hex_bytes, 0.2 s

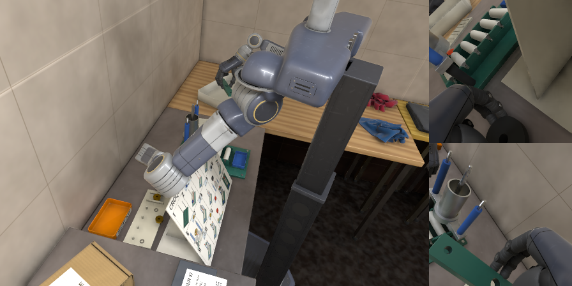R 123 666 1253, 0 100 -1, -97 0 -24, 25, tips 15 24 124, 24 64 126, 6 64 125, -10 43 56, -22 42 51. L -89 925 865, 0 100 0, -55 0 -84, 55, tips 15 -10 125, 24 -80 126, 6 -80 126, -10 -40 66, -21 -39 60. Base. Camera 1744, 7 63 77, 99 -10 0

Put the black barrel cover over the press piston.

800800800800800800E468008008008008008008008008008008008008008008008008008008008008009568007AF7FA8008008008008377F38017FD7ED800800800800800800
